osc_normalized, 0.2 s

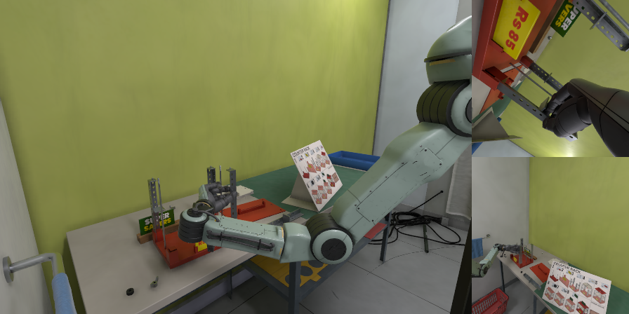R 628 -175 196, -61 -79 2, 79 -61 -1, 0, tips 20 47 149, 31 64 150, 7 64 150, -13 51 67. Base. Camera 447 618 528, 19 -95 -24, -98 -19 -2

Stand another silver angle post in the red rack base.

[-0.001, 0.000, -0.025, 0.000, 0.000, 0.000, 1.00, 0.000, 0.000, 0.000, 0.000, 0.000, 0.000, 0.000, 0.000, 0.000, 0.000, 0.000, 0.000, 0.000, 0.000, 0.000]
